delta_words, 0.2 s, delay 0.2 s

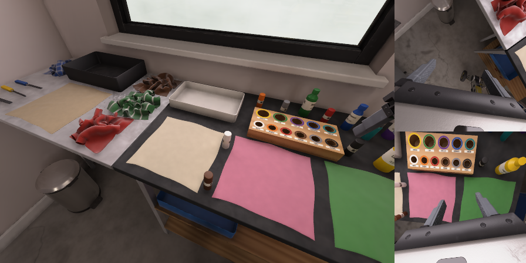R 380 236 235, 3 96 27, 100 -1 -9, 70. L -472 230 110, -8 97 25, 95 0 30, 110. Base. Head -8 45. Camera 438, 0 71 71, 100 0 0

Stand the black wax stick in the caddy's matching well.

R right 36 down 24 away 27 tipaway 4 cw 13 tipright 2 close 20 L right 0 B500500500
